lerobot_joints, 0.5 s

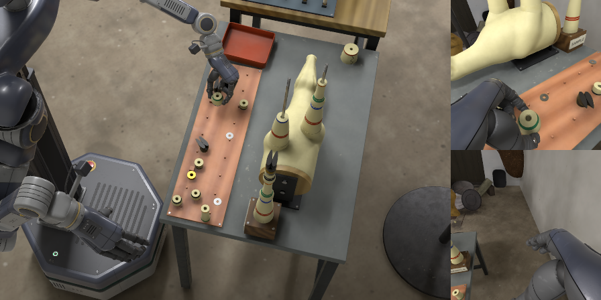R joints 99 42 -48 132 67 -100 41, 351 -336 443, 25 43 -87, 87 -50 0, 96, tips 15 -12 123, 21 106 124, 4 106 125, -13 107 122, -28 104 102. L joints 92 44 -112 69 104 -41 -43, 406 275 72, -12 -48 -87, -97 24 0, 20, tips 15 -21 124, 15 -67 125, 7 -44 66, -10 -40 58, -21 -40 52. Torso joints 679. Base. Camera 685 -826 1847, -11 46 -88, 97 25 1
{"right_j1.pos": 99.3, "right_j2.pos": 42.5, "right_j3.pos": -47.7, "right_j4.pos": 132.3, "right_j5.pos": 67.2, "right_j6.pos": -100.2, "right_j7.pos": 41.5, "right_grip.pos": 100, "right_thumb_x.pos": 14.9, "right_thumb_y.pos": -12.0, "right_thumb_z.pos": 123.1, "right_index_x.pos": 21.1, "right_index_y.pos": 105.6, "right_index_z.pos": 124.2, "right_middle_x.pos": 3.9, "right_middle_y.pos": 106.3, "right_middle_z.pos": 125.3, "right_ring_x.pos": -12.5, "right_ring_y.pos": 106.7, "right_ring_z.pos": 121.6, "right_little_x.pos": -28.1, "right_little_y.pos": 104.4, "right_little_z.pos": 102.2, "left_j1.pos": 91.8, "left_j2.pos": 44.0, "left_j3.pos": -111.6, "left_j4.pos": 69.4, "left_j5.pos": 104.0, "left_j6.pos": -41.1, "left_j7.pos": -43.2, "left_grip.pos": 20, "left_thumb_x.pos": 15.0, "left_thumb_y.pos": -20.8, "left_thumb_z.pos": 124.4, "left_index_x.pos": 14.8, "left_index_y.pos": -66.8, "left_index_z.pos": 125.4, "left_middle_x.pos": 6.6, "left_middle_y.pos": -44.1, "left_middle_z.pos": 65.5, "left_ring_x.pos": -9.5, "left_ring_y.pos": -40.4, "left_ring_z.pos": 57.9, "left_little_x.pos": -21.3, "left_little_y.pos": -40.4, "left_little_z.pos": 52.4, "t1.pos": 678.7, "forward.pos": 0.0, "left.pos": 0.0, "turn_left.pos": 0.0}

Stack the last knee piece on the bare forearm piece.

{"right_j1.pos": 99.3, "right_j2.pos": 42.4, "right_j3.pos": -47.8, "right_j4.pos": 132.3, "right_j5.pos": 67.1, "right_j6.pos": -100.2, "right_j7.pos": 41.4, "right_grip.pos": 100, "right_thumb_x.pos": 14.9, "right_thumb_y.pos": -12.0, "right_thumb_z.pos": 123.1, "right_index_x.pos": 21.1, "right_index_y.pos": 105.6, "right_index_z.pos": 124.3, "right_middle_x.pos": 3.9, "right_middle_y.pos": 106.3, "right_middle_z.pos": 125.3, "right_ring_x.pos": -12.6, "right_ring_y.pos": 106.7, "right_ring_z.pos": 121.6, "right_little_x.pos": -28.2, "right_little_y.pos": 104.3, "right_little_z.pos": 102.2, "left_j1.pos": 86.5, "left_j2.pos": 59.1, "left_j3.pos": -112.2, "left_j4.pos": 89.4, "left_j5.pos": 95.4, "left_j6.pos": -34.5, "left_j7.pos": -9.9, "left_grip.pos": 5, "left_thumb_x.pos": 16.1, "left_thumb_y.pos": -36.6, "left_thumb_z.pos": 121.3, "left_index_x.pos": 17.0, "left_index_y.pos": -52.5, "left_index_z.pos": 121.7, "left_middle_x.pos": 6.6, "left_middle_y.pos": -44.6, "left_middle_z.pos": 62.8, "left_ring_x.pos": -10.5, "left_ring_y.pos": -41.8, "left_ring_z.pos": 56.3, "left_little_x.pos": -21.4, "left_little_y.pos": -41.7, "left_little_z.pos": 51.0, "t1.pos": 679.0, "forward.pos": 0.0, "left.pos": -0.1, "turn_left.pos": 0.0}
